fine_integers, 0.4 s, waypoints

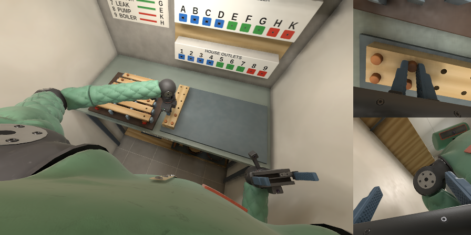R 270 -245 1220, -19 5 98, -39 91 -12, 110. L 561 216 915, 0 0 -100, 100 -1 0, 16. Base. Camera 121 24 1631, 50 16 -85, 31 -95 0
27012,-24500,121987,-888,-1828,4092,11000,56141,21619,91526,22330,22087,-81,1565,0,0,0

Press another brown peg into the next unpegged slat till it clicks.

27010,-24505,121987,-896,-1830,4093,11000,56122,22199,96635,22325,22079,-55,24,-2,4,-1
